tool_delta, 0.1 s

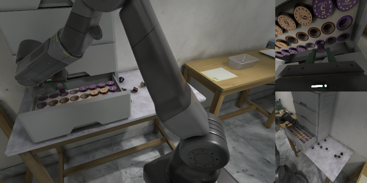R -339 379 589, -6 86 51, -99 1 -12, 36. Base. Camera 536, 0 57 82, 100 1 0

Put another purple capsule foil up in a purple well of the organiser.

R499498501500500500498 B500500500
